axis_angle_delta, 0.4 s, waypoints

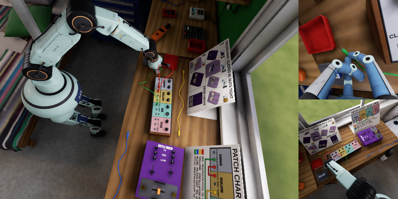R 615 95 919, 32 15 -93, -84 -41 -36, 13, tips 0 27 99, 7 4 146, -8 4 146. Base. Camera 434 -517 1759, 10 42 -90, 99 -10 6

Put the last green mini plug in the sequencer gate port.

position: -1.4 0.6 2.0; rotation: 0.03 1.00 0.06 0.1; gripper: 0.0; thumb: 0.0 0.0 0.0; index: -1.1 -0.1 -0.5; middle: 1.1 0.0 -0.5
